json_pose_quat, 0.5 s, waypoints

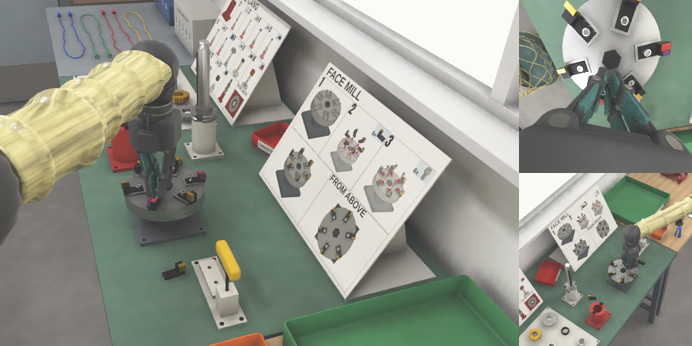R 759 -63 118, 0 0 -100, 85 -53 0, 8. Camera 570 -916 700, 35 76 -54, 92 -39 5
{"arm": {"position": [0.759, -0.063, 0.118], "rotation": [0.002, 0.875, 0.483, 0.000], "gripper": 0.008}}

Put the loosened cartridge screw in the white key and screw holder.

{"arm": {"position": [0.787, -0.121, 0.147], "rotation": [0.002, 0.951, 0.309, 0.000], "gripper": 0.000}}
